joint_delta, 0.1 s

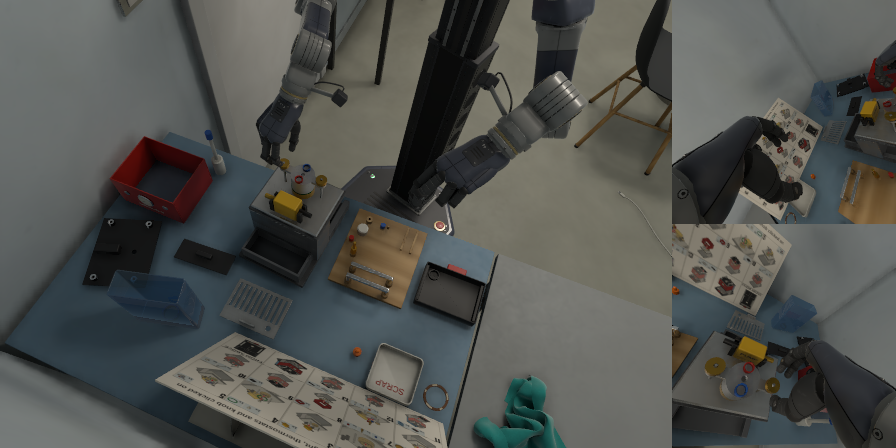R joints 35 24 -70 96 1 -74 37, 493 -83 254, -1 -1 -100, 100 4 -1, 34, tips 15 22 124, 24 71 125, 7 71 125, -10 40 66, -21 39 59. L joints 74 24 -52 119 47 -83 -20, 456 270 414, 25 -9 -97, -91 33 -26, 64, tips 15 -7 125, 24 -86 126, 7 -86 126, -10 -41 66, -21 -39 59. Torso joints 810. Base. Camera 898 404 1068, -38 -30 -88, -67 74 4

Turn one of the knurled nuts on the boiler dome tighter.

R592532454496674584263499t500500500i500500500m500500500r500500500l500500500 L499502500500500500502500t500500500i500500500m500499500r500500499l500500500 B500500500
